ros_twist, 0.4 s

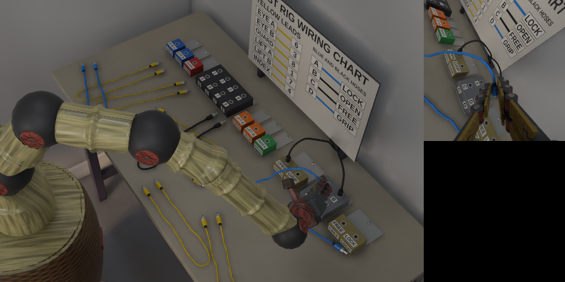R 811 -19 179, 55 69 -47, 73 -13 67, 13. Base. Camera 354 -866 1502, 11 62 -78, 99 -17 1

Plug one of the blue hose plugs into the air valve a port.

twist: {linear: {x: 0.029, y: 0.084, z: -0.021}, angular: {x: 0.84, y: 0.25, z: -0.66}}
gripper: {position: 0.000}
cmd_vel: {linear: {x: 0.000, y: 0.000}, angular: {z: 0.000}}
